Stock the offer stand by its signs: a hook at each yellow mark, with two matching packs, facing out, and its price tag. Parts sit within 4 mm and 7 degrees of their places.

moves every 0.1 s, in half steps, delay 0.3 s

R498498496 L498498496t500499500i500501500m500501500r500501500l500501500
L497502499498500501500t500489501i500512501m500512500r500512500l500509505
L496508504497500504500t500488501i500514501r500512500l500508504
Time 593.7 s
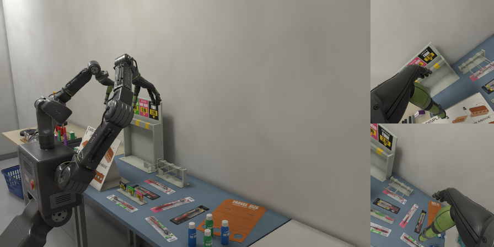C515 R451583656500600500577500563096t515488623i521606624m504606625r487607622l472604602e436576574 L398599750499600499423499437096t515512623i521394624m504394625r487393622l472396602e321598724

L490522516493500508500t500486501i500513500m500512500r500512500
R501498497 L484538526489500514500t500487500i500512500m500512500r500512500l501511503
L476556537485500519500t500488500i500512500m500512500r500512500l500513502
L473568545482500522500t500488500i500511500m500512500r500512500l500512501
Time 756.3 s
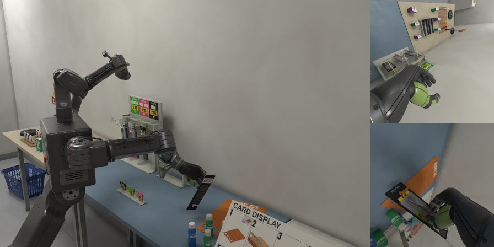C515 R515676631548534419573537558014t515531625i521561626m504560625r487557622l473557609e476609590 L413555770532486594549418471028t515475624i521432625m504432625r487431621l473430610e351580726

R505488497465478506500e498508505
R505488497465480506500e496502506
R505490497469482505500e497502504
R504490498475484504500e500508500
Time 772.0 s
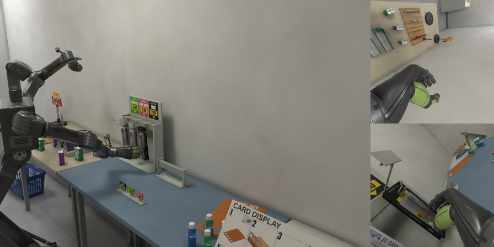C515 R426676775579502561561493421021t515528625i521563626m504563626r487557622l473559609e367642702 L311555884532486594549418471028t515475624i521432625m504432625r487431621l473430610e250580840

Ri500499500l500503500
hold
hold
hold
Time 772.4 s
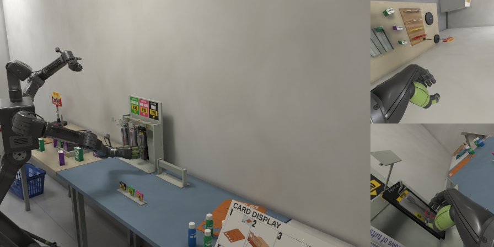C515 R426676775579502561561493421029t515525625i521569625m504569625r487569622l473569609e367642702 L311555884532486594549418471028t515475624i521432625m504432625r487431621l473430610e250580840

hold
R498498496
R497498495
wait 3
R491496491
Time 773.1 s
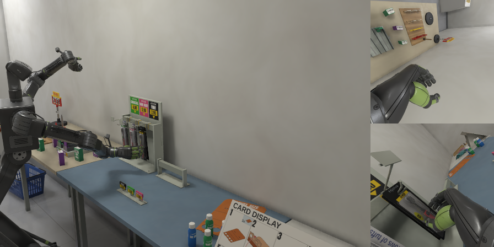C515 R426676775579502561561493421029t515525625i521568626m504569625r487569622l473570609e367642702 L311555884532486594549418471028t515475624i521432625m504432625r487431621l473430610e250580840

R482496482
R484500472508504503500
R490506462518510509500
R497512454530514514500
R505516448539518519500
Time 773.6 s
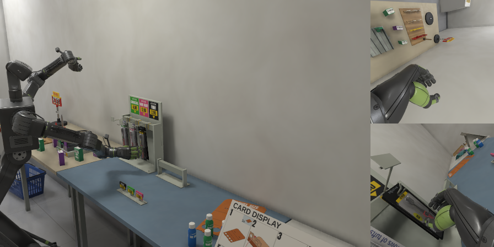C515 R425676774579502561561493421029t515525625i521568626m504569625r487569622l473570609e368642700 L311555884532486594549418471028t515475624i521432625m504432625r487431621l473430610e250580840

R512516444544524520500
R514518439548528520500
R516518438548530520500
R514516439547530519500
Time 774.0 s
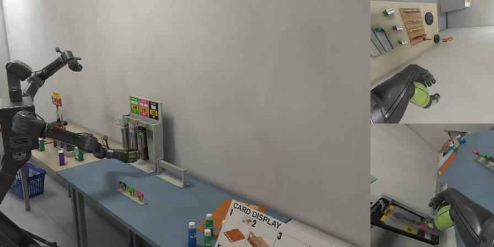C515 R424679764585499553552515416029t515525625i521568626m504569625r487569622l473570609e369644694 L311555884532486594549418471028t515475624i521432625m504432625r487431621l473430610e250580840

R514516439547530517500
R512518440547532517500
R511516443548534516500
R510514444547534514500
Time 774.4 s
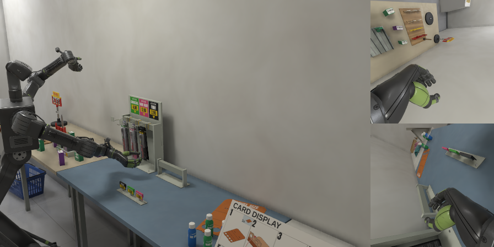C515 R428683750595498532528552419029t515525625i521568626m504569625r487569622l473570609e370648687 L311555884532486594549418471028t515475624i521432625m504432625r487431621l473430610e250580840

R510514444545536513500
R508514445545536513500
R505512448546536511500
R504510451545538509500
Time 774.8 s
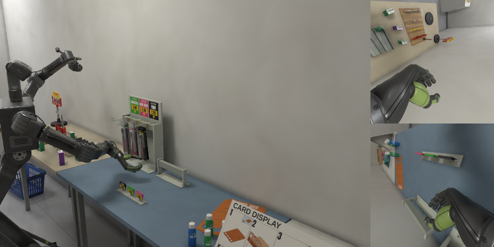C515 R431687737600503507502580440029t515525625i521568626m504569625r487569622l473570609e370651680 L311555884532486594549418471028t515475624i521432625m504432625r487431621l473430610e250580840

R504510451545538509500
R504510451543538510500
R504506455542540508500
R504504455541540506500
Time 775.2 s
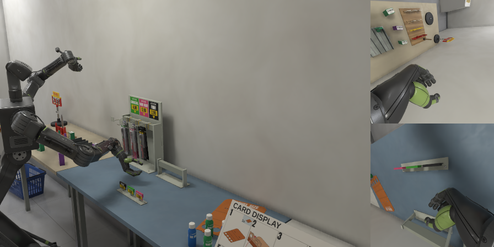C515 R432691725597514482481594473029t515525625i521568626m504569625r487569622l473570609e369653673 L311555884532486594549418471028t515475624i521432625m504432625r487431621l473430610e250580840

R502504456543540505500
R502502456543542505500
R504500460541542506500
R504500460541542506500
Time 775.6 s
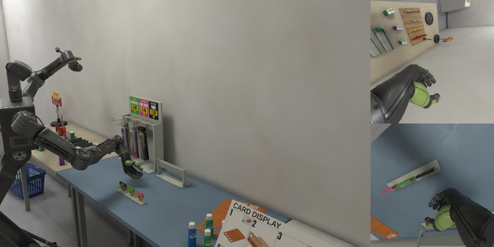C515 R433694714587530461472595511029t515525625i521568626m504569625r487569622l473570609e368655666 L311555884532486594549418471028t515475624i521432625m504432625r487431621l473430610e250580840

R504498460541542506500
R505494462540544504500
R507492461538544505500
R507492461538544505500
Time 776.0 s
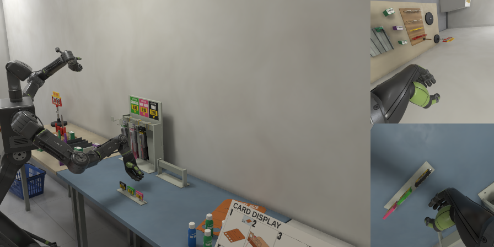C515 R433695705570549448477584549029t515525625i521568626m504569625r487569622l473570609e366657659 L311555884532486594549418471028t515475624i521432625m504432625r487431621l473430610e250580840

R507490461538544505500
R505490462538544505500e487502466
R508488462538544503500
R509488460538544503500
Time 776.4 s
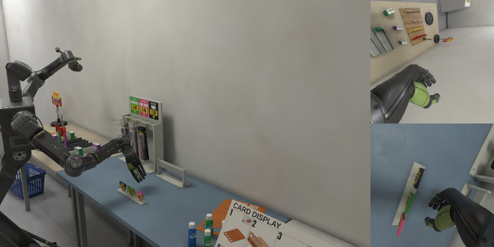C515 R434695697549568446496564577029t515525625i521568626m504569625r487569622l473570609e364658653 L311555884532486594549418471028t515475624i521432625m504432625r487431621l473430610e250580840

R507488461538544505500
R506488459538544505500
R508490458539546507500
R506494459538544508500
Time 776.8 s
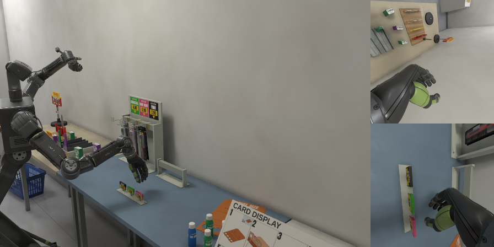C515 R435693689529585455522540589029t515525625i521568626m504569625r487569622l473570609e361659646 L311555884532486594549418471028t515475624i521432625m504432625r487431621l473430610e250580840

R506498459536542509500
R504502460534540510500
R501504466529534508500
R501506475521528507500
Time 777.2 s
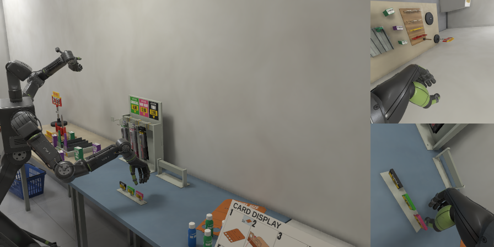C515 R437692681511596475551516585029t515525625i521568626m504569625r487569622l473570609e356661640 L311555884532486594549418471028t515475624i521432625m504432625r487431621l473430610e250580840

R500504482516520505500
R499500489510510502500
R499498494503504501500
R497500499500502500500
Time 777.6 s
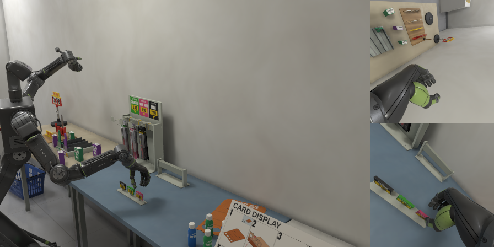C515 R437694674501600496571503570029t515525625i521568626m504569625r487569622l473570609e352664638 L312555884532486594549418471028t515475624i521432625m504432625r487431621l473430610e250580840

hold
hold
R499496498
hold
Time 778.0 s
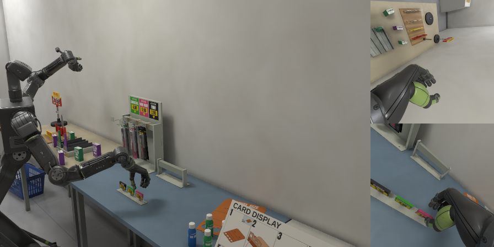C515 R437694673499600500575500566029t515525625i521568626m504569625r487569622l473570609e351664638 L312555884532486594549418471028t515475624i521432625m504432625r487431621l473430610e250580840

R499502498t500502500i500499500m500499500r500499500
R500512500
R501524502501500497500t500501500
R502534499
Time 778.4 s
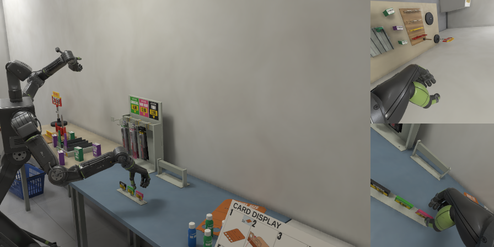C515 R437694673499600500575500566029t515525625i521568626m504569625r487569622l473570609e351664638 L312555884532486594549418471028t515475624i521432625m504432625r487431621l473430610e250580840

R500534500501500497500
R500526500
R499516498
R497506499
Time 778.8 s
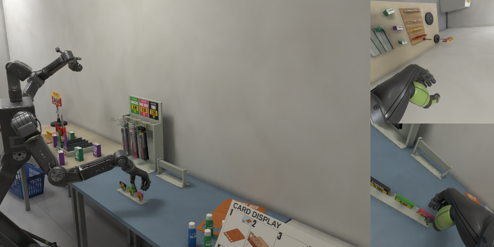C515 R438699673500600500575500566026t515526625i521567626m504568625r487568622l473570609e350666638 L312555884532486594549418471028t515475624i521432625m504432625r487431621l473430610e250580840

hold
hold
hold
hold
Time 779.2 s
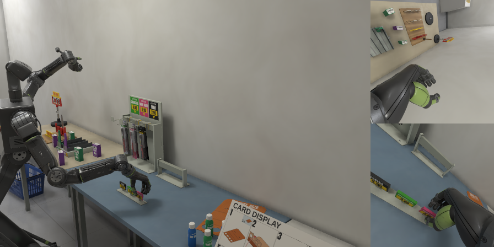C515 R438703673501600501575499566026t515526625i521567626m504568625r487568622l473570609e349667639 L312555884532486594549418471028t515475624i521432625m504432625r487431621l473430610e250580840

hold
R498496501
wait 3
Rt500506500i500494500m500495500r500495500l500495500
hold
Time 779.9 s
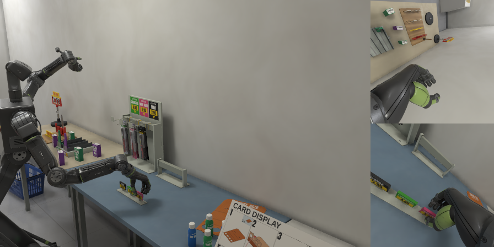C515 R438703673501600501575499566026t515526625i521567626m504568625r487568622l473570609e349667639 L312555884532486594549418471028t515475624i521432625m504432625r487431621l473430610e250580840

Rt500506500i500493500m500495500r500494500l500495500
Rt500505500i500493500m500495500r500494500l500495500
Rt500505500i500494500m500495500r500494500l500495500
Rt500505500i500493500m500495500r500494500l500495500
Ri500493500m500495500r500494500l500495500
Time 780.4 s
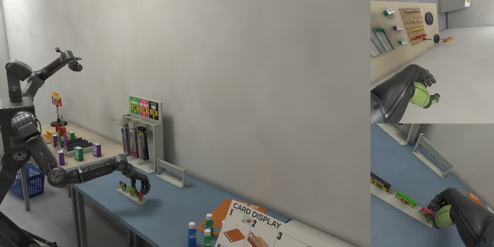C515 R438703673501600501575499566014t515532625i521560626m504562625r487562622l473565609e349667639 L312555884532486594549418471028t515475624i521432625m504432625r487431621l473430610e250580840

Rt500500499i500497499m500495500r500494500l500495500
Rm500495500r500499500l500495500
Rt500505499i499496499m500500499r500498499l500493500
Rt501511498i499494498m500500499l500493500
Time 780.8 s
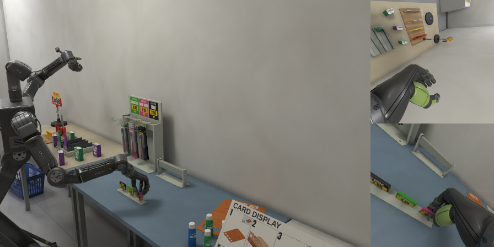C515 R438703673501600501575499566005t515535625i522554627m504556625r487555622l472558609e349667639 L311555884532486594549418471028t515475624i521432625m504432625r487431621l473430610e250580840

Rt501516496i499493498m500500499r501498499
Rt501517495i499491497m500498499
Rt501515495
hold
